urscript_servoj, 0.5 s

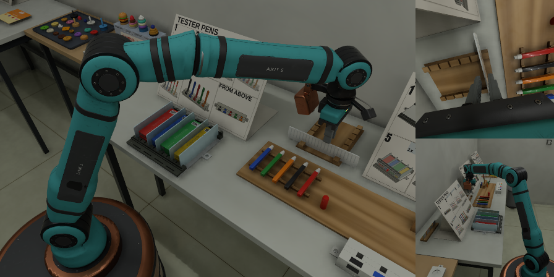R joints 26 22 79 0 78 -133, 796 -360 77, 0 0 -100, -95 -30 0, 16. Base. Camera 155 -769 734, 37 63 -68, 84 -54 -5
servoj([0.4563, 0.3905, 1.3852, 0.0036, 1.3598, -2.3296])
rq_move(218)
set_base([0.000, 0.000, 0.0000])

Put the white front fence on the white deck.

servoj([0.4577, 0.3979, 1.4163, 0.0031, 1.3237, -2.3296])
